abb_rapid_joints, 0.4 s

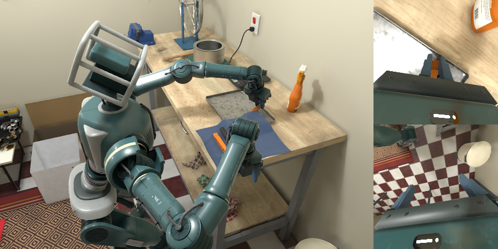R joints 135 77 -108 117 -69 109 -48, 338 -354 975, 0 0 -100, 100 -1 0, 110. L joints 107 -6 -122 31 -73 74 -123, 692 73 918, 39 16 -91, 38 -93 0, 19. Torso joints 245. Base. Camera 0 -842 1647, 26 75 -61, 94 -34 -1
T_ROB_R: MoveAbsJ [135.4,77.3,-107.8,117.1,-68.8,109.0,-47.5], vmax, fine, tool0;
T_ROB_R: g_MoveTo 110.0;
T_ROB_L: MoveAbsJ [107.3,-5.6,-122.3,31.1,-72.9,74.3,-123.4], vmax, fine, tool0;
T_ROB_L: g_MoveTo 18.5;
Set_torso [245.4];
Set_base [0.0,0.0,0.0];

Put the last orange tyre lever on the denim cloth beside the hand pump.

T_ROB_L: MoveAbsJ [109.3,0.3,-122.5,38.2,-73.6,72.7,-122.8], vmax, fine, tool0;
T_ROB_L: g_MoveTo 14.3;
